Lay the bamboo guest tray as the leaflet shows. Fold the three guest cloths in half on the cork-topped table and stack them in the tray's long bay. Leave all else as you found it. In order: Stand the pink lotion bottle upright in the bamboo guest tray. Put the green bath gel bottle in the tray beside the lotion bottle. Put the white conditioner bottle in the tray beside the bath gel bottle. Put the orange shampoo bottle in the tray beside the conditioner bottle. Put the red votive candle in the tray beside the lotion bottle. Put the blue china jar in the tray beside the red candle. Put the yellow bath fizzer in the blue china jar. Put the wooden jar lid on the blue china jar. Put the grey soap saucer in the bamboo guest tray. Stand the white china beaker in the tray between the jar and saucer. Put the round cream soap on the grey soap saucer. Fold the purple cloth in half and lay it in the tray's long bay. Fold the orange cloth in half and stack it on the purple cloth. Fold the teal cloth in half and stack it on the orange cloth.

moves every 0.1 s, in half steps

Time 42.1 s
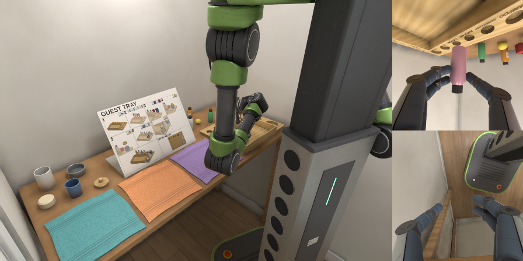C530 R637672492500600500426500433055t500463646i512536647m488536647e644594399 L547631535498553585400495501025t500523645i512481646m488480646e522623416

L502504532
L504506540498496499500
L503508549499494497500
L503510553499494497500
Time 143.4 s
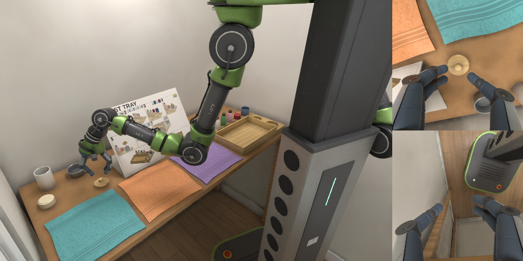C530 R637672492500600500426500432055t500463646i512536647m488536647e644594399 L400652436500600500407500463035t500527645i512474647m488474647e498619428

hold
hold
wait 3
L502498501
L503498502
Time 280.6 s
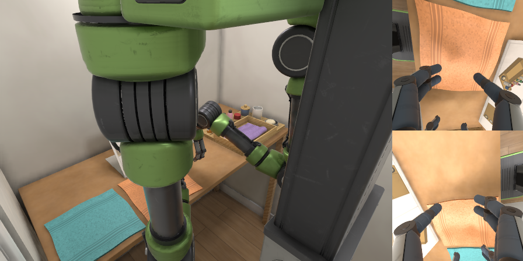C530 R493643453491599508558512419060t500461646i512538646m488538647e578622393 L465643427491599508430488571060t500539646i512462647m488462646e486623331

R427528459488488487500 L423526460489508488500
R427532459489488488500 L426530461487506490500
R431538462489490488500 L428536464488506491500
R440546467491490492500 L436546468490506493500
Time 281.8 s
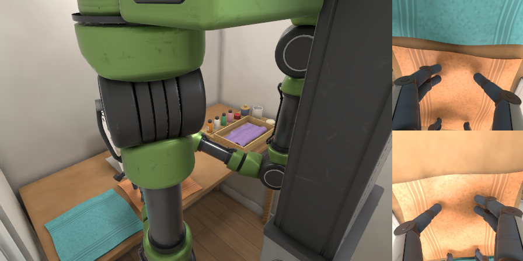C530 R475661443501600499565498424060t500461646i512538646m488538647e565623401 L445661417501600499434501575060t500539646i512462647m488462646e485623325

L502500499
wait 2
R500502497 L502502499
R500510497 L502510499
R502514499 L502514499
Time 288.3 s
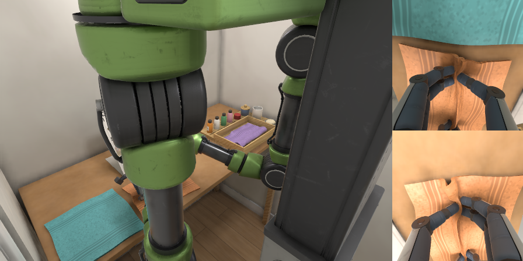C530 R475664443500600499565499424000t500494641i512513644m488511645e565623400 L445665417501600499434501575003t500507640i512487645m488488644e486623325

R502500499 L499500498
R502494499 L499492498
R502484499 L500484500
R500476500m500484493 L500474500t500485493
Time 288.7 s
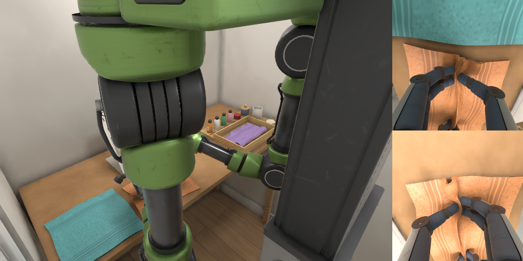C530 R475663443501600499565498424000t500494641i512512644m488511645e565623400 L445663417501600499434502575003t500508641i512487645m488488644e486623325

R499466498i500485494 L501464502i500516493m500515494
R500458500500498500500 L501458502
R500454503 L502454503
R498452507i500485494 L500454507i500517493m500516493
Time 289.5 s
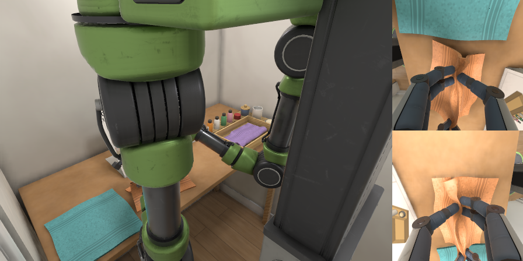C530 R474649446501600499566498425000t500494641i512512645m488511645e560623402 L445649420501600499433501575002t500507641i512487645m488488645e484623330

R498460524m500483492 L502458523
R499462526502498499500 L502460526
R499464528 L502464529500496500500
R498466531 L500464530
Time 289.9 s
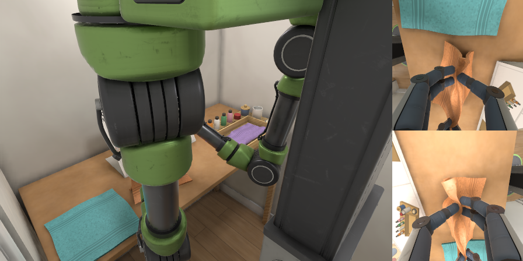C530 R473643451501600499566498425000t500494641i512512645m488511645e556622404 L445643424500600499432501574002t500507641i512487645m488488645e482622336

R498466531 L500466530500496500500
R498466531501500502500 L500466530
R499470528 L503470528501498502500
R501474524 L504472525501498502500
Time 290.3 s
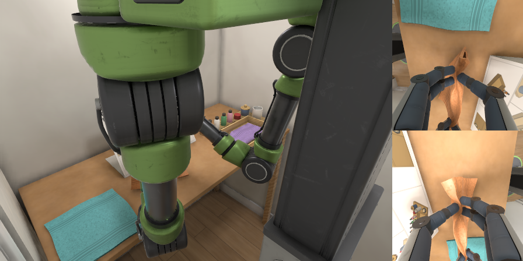C530 R473638456501600499567499425000t500494641i512512645m488511645e552622407 L445638430500600499431500573002t500507641i512487645m488488645e480621342

R500478520 L502478519
R499482516 L501482514
R499488508 L500488507500498500500
hold
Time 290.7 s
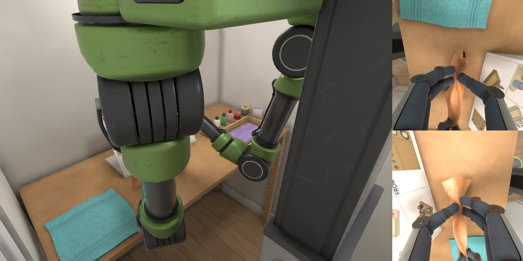C530 R473636458501600500567499425000t500494641i512512645m488511645e550621409 L445636432500600500431500572002t500507641i512487645m488488645e479620346

hold
R502498499
hold
hold
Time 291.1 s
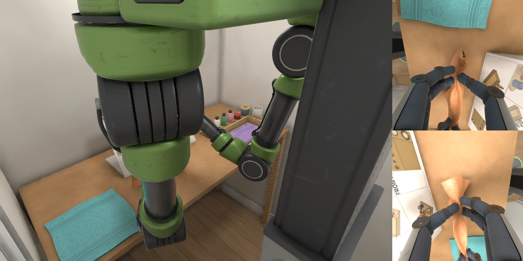C530 R473635459501600500567499425000t500494641i512512645m488511645e550621409 L445635432500600500430500572002t500507641i512487645m488488645e479620346

hold
hold
hold
hold
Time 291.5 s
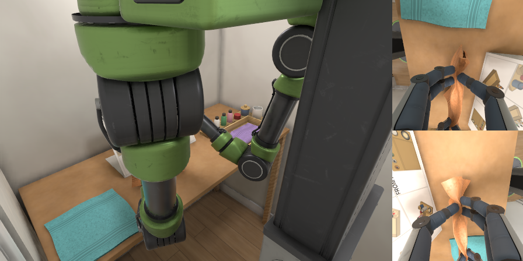C530 R473635459501600500566499425000t500494641i512512645m488511645e550621409 L445635432500600500431500572002t500507641i512487645m488488645e479620346

hold
hold
hold
hold
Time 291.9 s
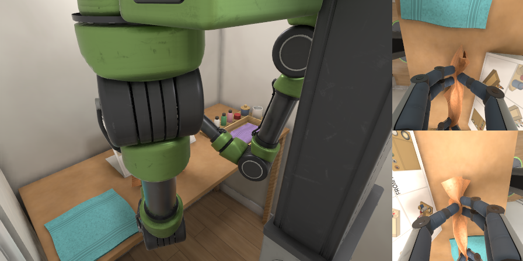C530 R473635459501600500566499425000t500494641i512512645m488511645e550621409 L445635432500600500431500572002t500507641i512487645m488488645e479620346

hold
hold
R505502496501498502500 L503504498501500502500
R507508492 L505508494
R512514489502500503500 L510514490502500503500
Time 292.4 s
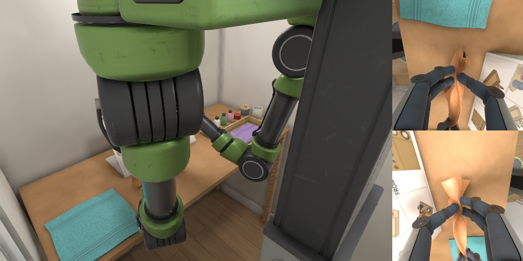C530 R473636458500600500567500426000t500494641i512512645m488511645e551621408 L445636432499600500431500572002t500507641i512487645m488488645e480620346

R514518485502500503500 L514518485504500502500
R517524482505500504500 L517524482505500504500
R519528478505500504500 L519528478505500504500
R520530477506500505500 L522530476505500506500
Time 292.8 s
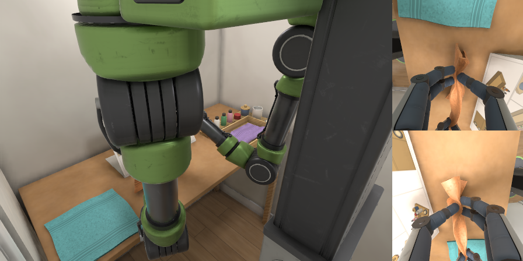C530 R475640456499600502567502426000t500494641i512512645m488511645e556622405 L448640430498600502431497572002t500508641i512487645m488488645e482621340

R522530476505500506500 L524532475505500506500m500516493
R525530474505500506500 L524530475506500505500
R525530474506500505500 L524530475506500505500
R525530474506500505500 L525530474506500505500
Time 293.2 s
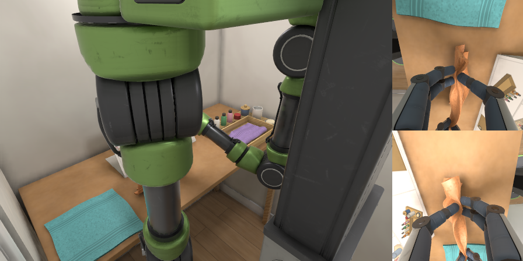C530 R479645452495600505567507426000t500494641i512512645m488511645e565623401 L451645426494600505431492572003t500508641i512487645m488489645e484622332

R525528474506500505500 L527530472506500505500
R527526472506500505500 L527528472506500505500m500516493
R528526471505500506500 L527526472506500505500
R528526471506500505500 L527526472506500505500
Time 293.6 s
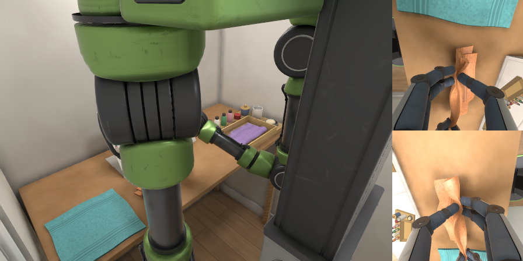C530 R483649448492599508566511426000t500494641i512512645m488511645e574622397 L455650422491599509431488572003t500508642i512488645m488489645e486623323

R528526471506500508500 L526526471506500505500
R527526472508500507500 L526526471508500507500t500483491
R526526471508500507500 L526526471506500508500i500517493
R527526472506500505500 L527526472506500508500
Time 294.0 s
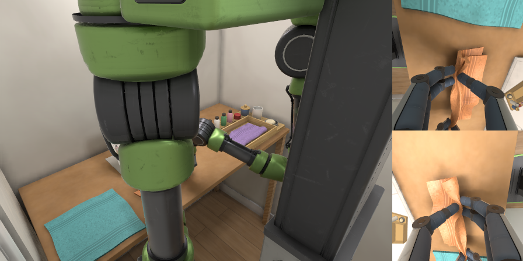C530 R487654444489599512566516426000t500494641i512512645m488511645e583621393 L459654417488598512432483571003t500508642i512488645m488489645e487622315

R527526472505500506500 L527526472506500505500
R527526472505500506500 L527526472506500505500m500516493
R527526472506500505500 L525526474506500505500
R524524475506498505500 L524524475506500505500
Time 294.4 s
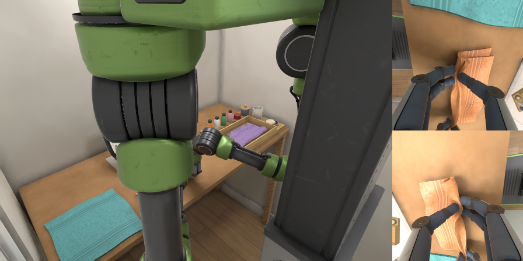C530 R491658440486598515565521427000t500494641i512512645m488511645e592619392 L463658413484598515432478570002t500508642i512488645m488489645e486621307

R520520477506498505500 L520520477505500504500
R517516482 L516516481505500504500
R515512486502500503500 L514512485
R508508491 L510508490
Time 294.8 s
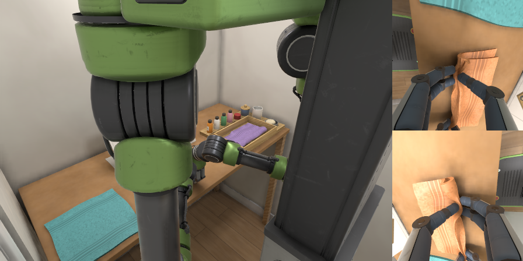C530 R494661437483597518565525428000t500494641i512512645m488511645e598617392 L466661410482597518433474570002t500508642i512488645m488489645e485620302

hold
hold
hold
hold
R498494501 L497496502
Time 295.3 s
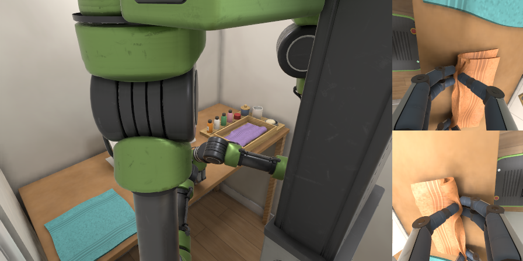C530 R495662436483597518565525428000t500494641i512512645m488511645e599616392 L467662409482597518433474570002t500508642i512488645m488489645e485620301

R496490505 L495490506499500498500
R493482510499500498500 L493484510
R490478513498502497500 L490478513496500498500
R485474516496502495500i500485493 L486472518496500498500
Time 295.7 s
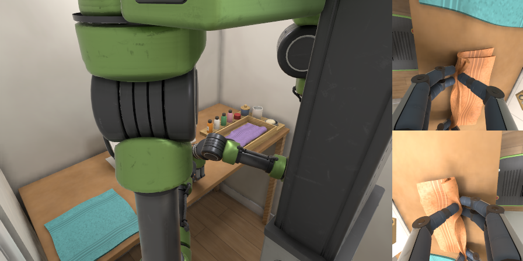C530 R493659438484597517565524427000t500494641i512512645m488511645e597617391 L466659411483597517433476570002t500508642i512488645m488489645e486621303

R481470522495502496500 L481468522495500496500
R479464526494502495500 L479464526494500495500
R476458528494502495500 L478458527495500494500
R474454529492502493500 L477454530492500493500
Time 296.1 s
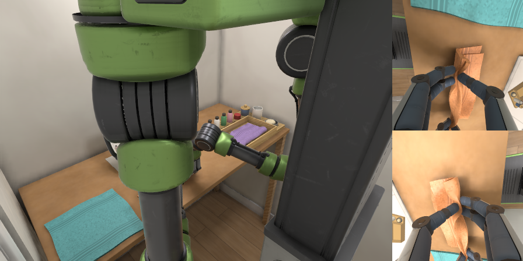C530 R490654442487598514564519426000t500494641i512512645m488511645e589619392 L462654415486598514432480571002t500508642i512488645m488489645e487622310

R476452531492502493500 L476452531492500493500
R477450532492502493500 L475450534492500493500t500482491
R478450534494502492500 L476450535492500493500
R482450536494504492500 L482450536492500493500i500517492
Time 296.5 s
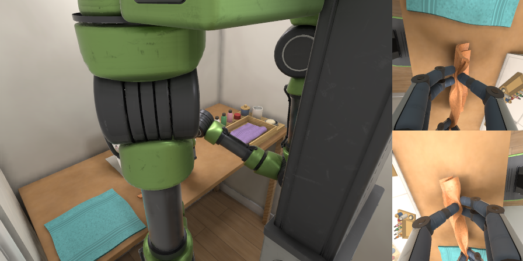C530 R486646447491599510564513424000t500494641i512512645m488511645e578622395 L458646421490599510431486571002t500508642i512488646m488489645e486623321

R486452538492504493500 L486452538494500495500i500518492m500517492
R493452540494506495500 L493452540495500494500
R500454543494508495500 L500454543495500494500
R506456545494510495500 L506454545495500494500
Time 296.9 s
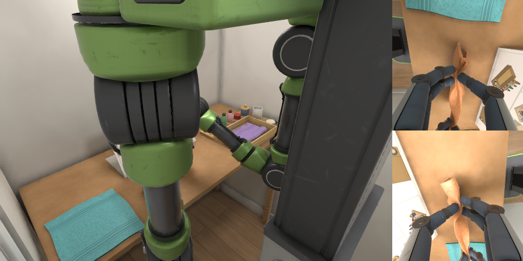C530 R485638454495600506562508422000t500494641i512512645m488511645e567623399 L457638428494600506431491572002t500508642i512488646m488489645e485622333

R512458546494510495500 L512458546495500496500
R515460546496510495500t500516491 L518460547495500496500
R520462547498512497500 L522462546
R524464545498512497500 L524462545496498495500
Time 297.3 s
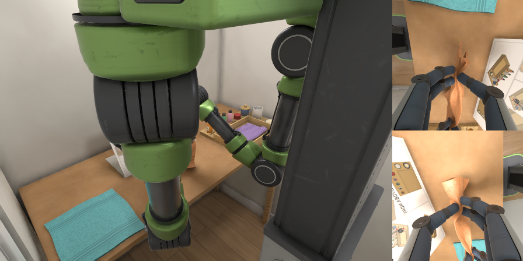C530 R487633461497600504558505418000t500494641i512512645m488511645e560623404 L459633435495600504431494572002t500508642i512488646m488489645e483620345

R525464546498512497500 L526464545
R524464545498512497500 L526466545498500497500
R525466544498512497500 L525468544498500497500
R523468540498512497500 L523468540498500497500
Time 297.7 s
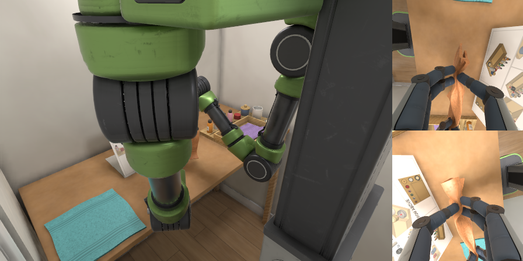C530 R491627470499600502551502414000t500495641i512512645m488511645e555622408 L464627443498600502431497572002t500507642i512487646m488489645e483617355

R522472536498510497500 L519472536498500497500
R517476530498508497500 L517476530
R515480524498508497500 L515480524498500497500
R512482519499506498500 L513482520
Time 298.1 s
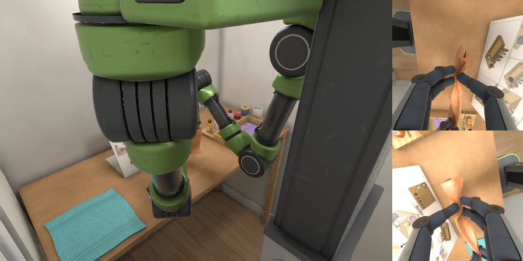C530 R494623475501600500547500412000t500495641i512512645m488511645e552621413 L466623448499600500431499572002t500507642i512487646m488489645e484614362

R509486516 L509486516
R504490509500502500500
R502494503500502500500
hold
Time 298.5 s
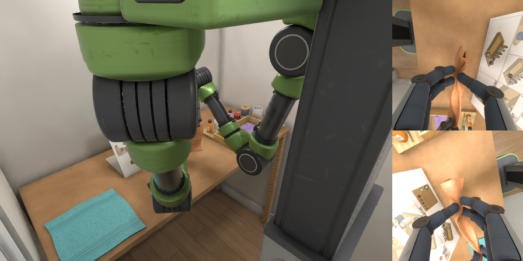C530 R495622477501600500545500411000t500495641i512512645m488511645e550621415 L467622450500600500431500572002t500507642i512487646m488489645e484613365

hold
L500498497
hold
hold
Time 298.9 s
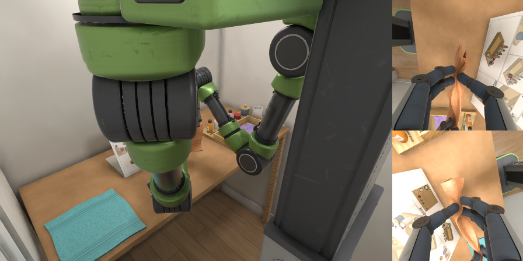C530 R495622477501600500545500411000t500495641i512512645m488511645e550620415 L467622450500600500431500572002t500507642i512487646m488489645e484613365

L500498497
hold
hold
hold
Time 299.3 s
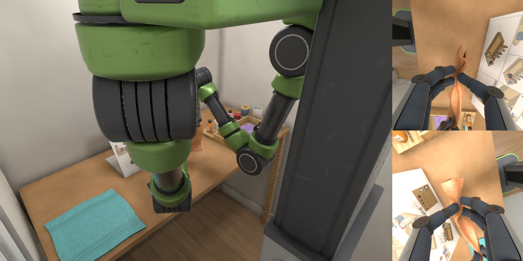C530 R495622477501600500545500411000t500495641i512512645m488511645e550620415 L467622450500600500431500572002t500507642i512487646m488489645e484613365

L500498497
hold
hold
hold
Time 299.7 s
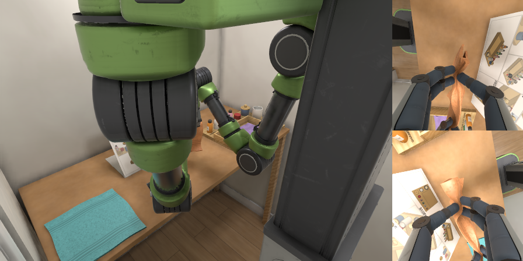C530 R495622477501600500545500411000t500495641i512512645m488511645e550621415 L467622450500600500431500572002t500507642i512487646m488489645e484613365

hold
hold
hold
hold
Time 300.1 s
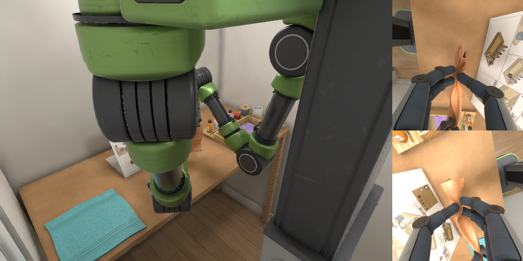C530 R495622477501600500545500411000t500495641i512512645m488511645e550621415 L467622450500600500431500572002t500507642i512487646m488489645e484613365

hold
hold
hold
hold
B500496500
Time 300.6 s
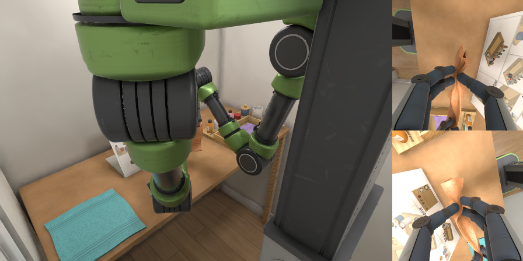C530 R495622477501600500545500411000t500495641i512512645m488511645e550621415 L467622450500600500431500572002t500507642i512487646m488489645e484613365

B500489500
B500479500
R504500502 B500470500
B500462500
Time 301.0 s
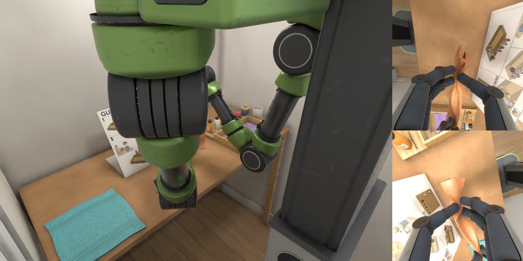C530 R500621482501600500545500411000t500495641i512512645m488511645e556620420 L472622455500600500431500572002t500507642i512487646m488489645e490613371

B500456500
B500450500
B499444500
B499440500
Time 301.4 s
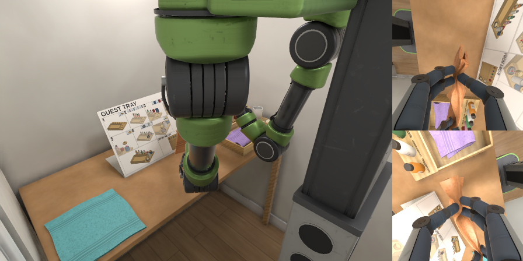C530 R513622495501600500545500411000t500495641i512512645m488511645e572620435 L486622468500600500431500572002t500507642i512487646m488489645e505613386

B500437500
B500436500
B500435500
B500436500
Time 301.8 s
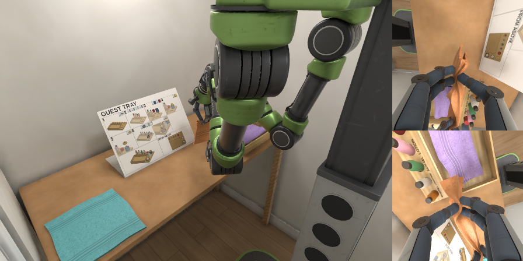C530 R536622516501600500545499411000t500495641i512512645m488511645e592620454 L509622490500600500431500572002t500507642i512487646m488489645e525613405

B500438500
B499441499
B499445499
B500451500
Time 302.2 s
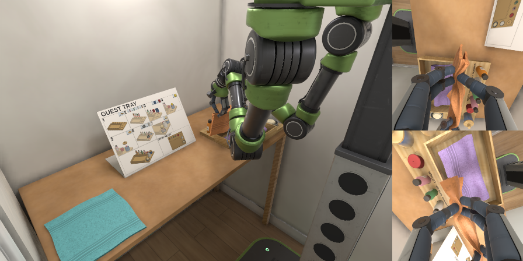C530 R555622535501600500545499411000t500495641i512512645m488511645e611620472 L528622508500600500431500572002t500507642i512487646m488489645e544613423

B500458500
B500465500
B500473500
B500481500
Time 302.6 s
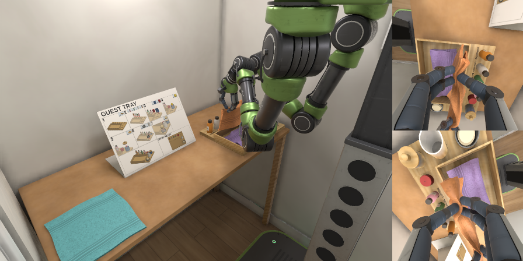C530 R566622546501600500545499411000t500495641i512512645m488511645e622620483 L539622519500600500431500572002t500507642i512487646m488489645e555613434

B500490500
hold
hold
hold
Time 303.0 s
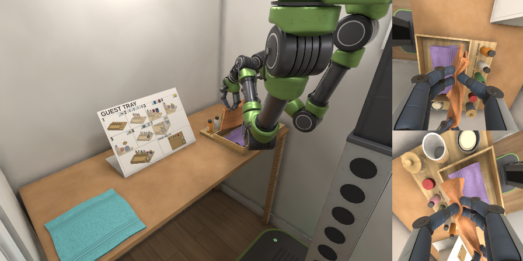C530 R568622547501600500545500411000t500495641i512512645m488511645e624620485 L541622520500600500431500572002t500507642i512487646m488489645e557613435

hold
hold
hold
R500498497
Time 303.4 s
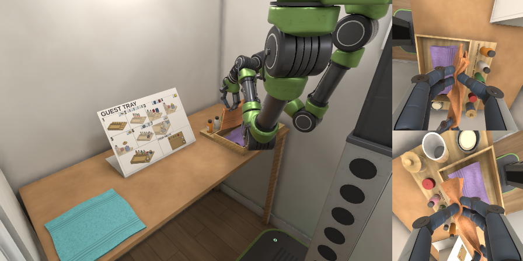C530 R568622547501600500545499411000t500495641i512512645m488511645e624620485 L541622521500600500431500572002t500507642i512487646m488489645e557613436

hold
hold
hold
hold
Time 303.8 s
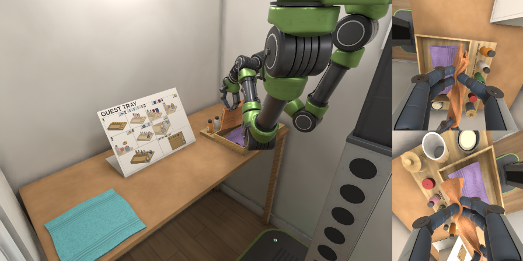C530 R568622547501600500545500411000t500495641i512512645m488511645e624620485 L541622521500600500431500572002t500507642i512487646m488489645e557613436

hold
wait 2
R497498502 L498500501
R494500509 L495500506
R489500516 L492500513
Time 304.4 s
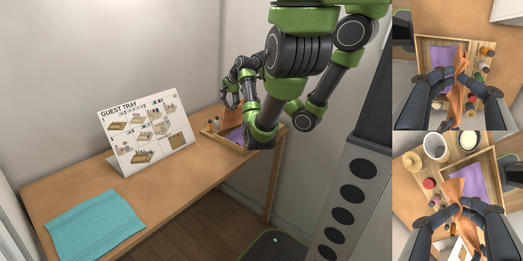C530 R567622548501600500545499411000t500495641i512512645m488511645e623620485 L540622521500600500431500572002t500507642i512487646m488489645e557613436

R487502522501500502500 L489500518501500502500
R483500528 L487502522
R482502529 L485504526
R480502530503500500500 L485508526504500502500
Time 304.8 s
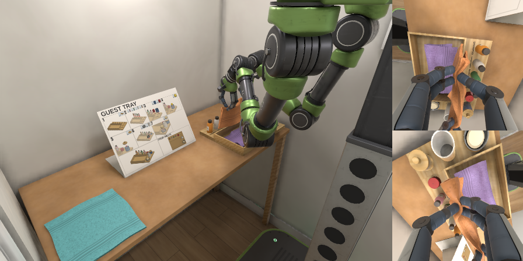C530 R565622553500600500545500411000t500495641i512512645m488511645e621619488 L538622526499600500431499572002t500507642i512487646m488489645e556612438

R480504533 L485512526
R478510531504500502500 L487520520505500504500
R482518526504500505500 L490528513505500504500
R488528517505500506500 L498532501506500505500
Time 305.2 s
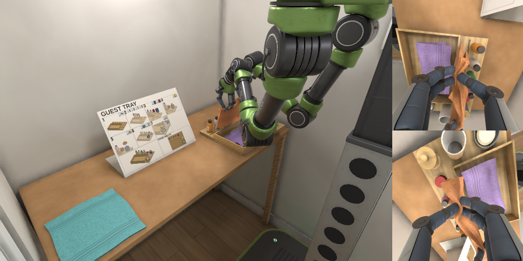C530 R561625558499600502545502411000t500495641i512512645m488511645e619619491 L536626529497600503431496572002t500507642i512487646m488489645e556611439

R495532506506500505500 L507532492
R505532494505500504500 L515528484504500505500
R515530484505500504500 L519524478504500505500
R522524476504500505500 L521522474
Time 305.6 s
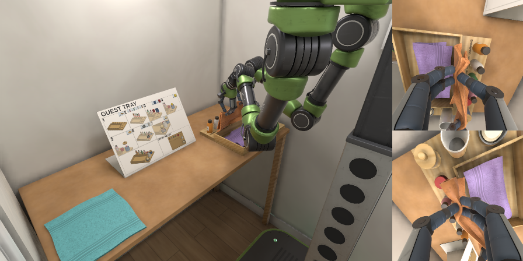C530 R562630557497600504545505411000t500495641i512512645m488511645e622620487 L538631527495600505431493572002t500508642i512487646m488489645e557614435

R527522472504500505500 L522522473504500502500
R526522471 L521522474504500502500
R526522471504500502500 L521524474505500504500
R526524471504500502500 L520524477
